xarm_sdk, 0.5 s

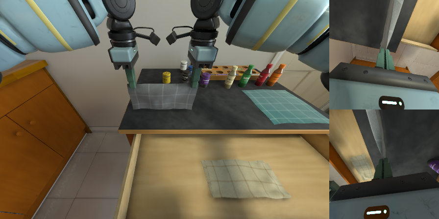R 581 -101 997, -1 0 -100, 100 2 -1, 2. L 579 112 996, 0 1 -100, -100 -2 0, 2. Base. Head 0 42. Camera 235 0 1187, 74 0 -67, 0 -100 0
right.set_servo_cartesian([581.5, -101.2, 997.5, -179.7, -0.1, 91.1])
right.set_gripper_position(18)
left.set_servo_cartesian([579.2, 111.9, 996.0, 179.9, 0.4, -89.0])
left.set_gripper_position(18)
base.move(0.0, 0.0, 0.0)
head.move(0.1, 42.0)

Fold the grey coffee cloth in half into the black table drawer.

right.set_servo_cartesian([537.4, -108.9, 996.1, -179.6, -0.1, 91.0])
right.set_gripper_position(7)
left.set_servo_cartesian([536.2, 104.2, 994.6, 179.8, 0.4, -89.3])
left.set_gripper_position(11)
base.move(0.0, -0.1, 0.0)
